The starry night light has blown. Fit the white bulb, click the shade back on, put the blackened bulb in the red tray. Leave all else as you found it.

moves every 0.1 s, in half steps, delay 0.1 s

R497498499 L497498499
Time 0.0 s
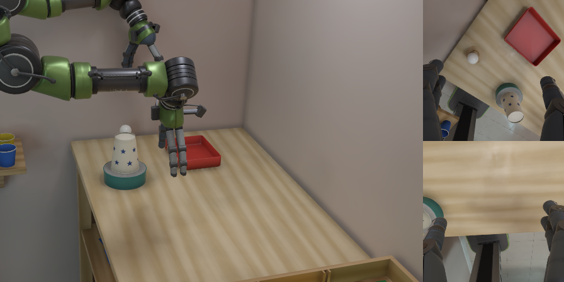C524 R486660593502600504533503406126t500425646i512574647m488574647e408593549 L459643704510600502581493442126t500575645i512426647m488426647e367584666

R497494499505496497500 L493492497504502495500
R496486498509490492500 L489482495508506490500
R494474494521478481500 L474474486519514478500
R489460491532466472500 L456466477531522467500
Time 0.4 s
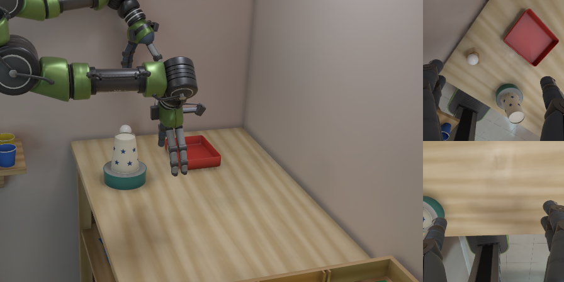C524 R486658593506599509538506408126t500425646i512574647m488574647e406594547 L458641704515599506579492439126t500575645i512426647m488426647e363587664

R482448488541456461500 L432474466542528458500
R476442485545452451500 L416484457548530454500
R472442483547452445500 L410500454553530453500
R469444482547454440500 L413512455553528458500
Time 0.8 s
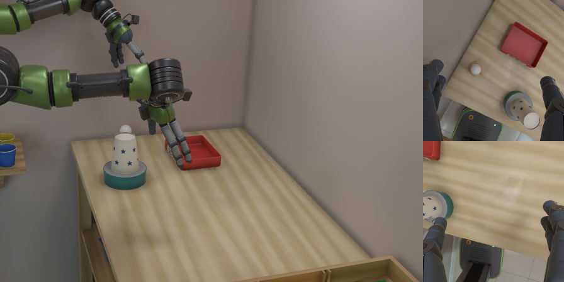C524 R484651591522592533560514422126t500425646i512574647m488574647e399598543 L449637699538590523567491427126t500575645i512426647m488426647e347598654

R466450482541458439500 L428516464547522466500
R467458483538464441500 L450514475534514475500
R472468487528472452500 L470510487522508486500
R482480490520482468500
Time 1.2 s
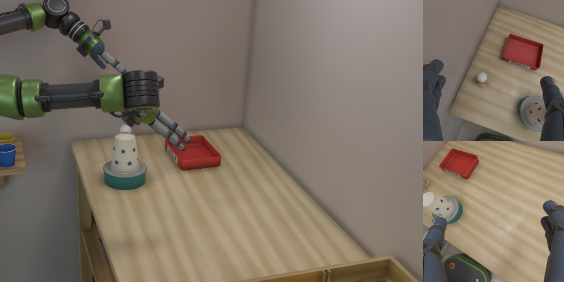C524 R479642589539570560581506441126t500425646i512574647m488574647e386602538 L438639694557573538557499418126t500575645i512426647m488426647e326604640

R489488495510490482500
hold
hold
R497498499502500499500
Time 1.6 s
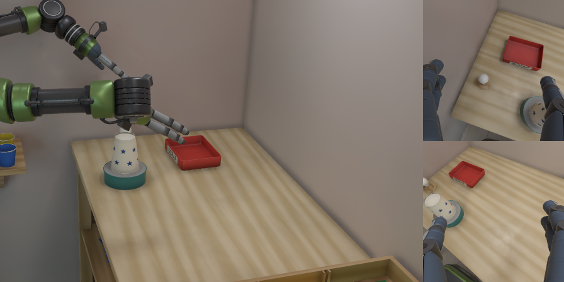C524 R477640588542561567584500446126t500425646i512574647m488574647e382603536 L437640693558571540556500417126t500575645i512426647m488426647e323604638

hold
hold
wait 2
R497498499 L497498499
hold
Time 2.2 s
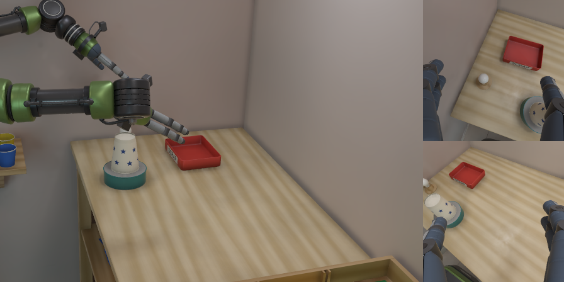C524 R477640588542561567584500446126t500425646i512574647m488574647e382603536 L437640693558571540556500417126t500575645i512426647m488426647e322604638

hold
R496498498
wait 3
B501500500
B508499500
B520498500
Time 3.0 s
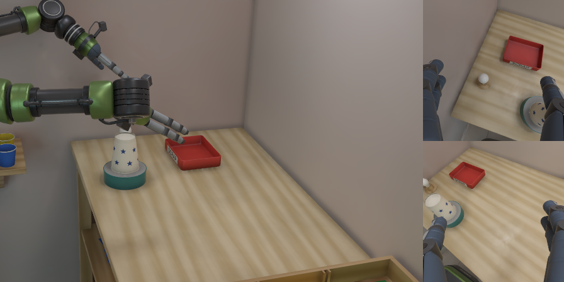C524 R477640588542561567584500446126t500425646i512574647m488574647e383603537 L437640693558571540556500417126t500575645i512426647m488426647e323604638

L503500501 B533496500
B542495500
B547495500
B548495500
